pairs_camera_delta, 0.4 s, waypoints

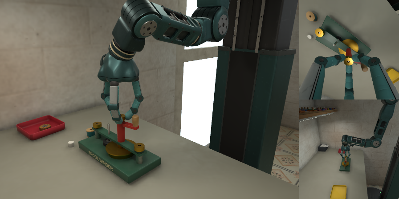R -73 40 563, 0 95 30, 78 18 -59, 20, tips 0 -20 151, 14 8 151, -16 9 152. Base. Camera 340, 0 -95 -31

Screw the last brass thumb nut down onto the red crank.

position x=-2 y=-1 z=-1 rotation rx=+0.3 ry=+29.9 rz=+9.7 grip=-14 thumb thumb_x=+0 thumb_y=+6 thumb_z=-3 index index_x=-9 index_y=-5 index_z=-5 middle middle_x=+12 middle_y=-7 middle_z=-6 | base forward=+0 left=+0 turn_left=+0.0
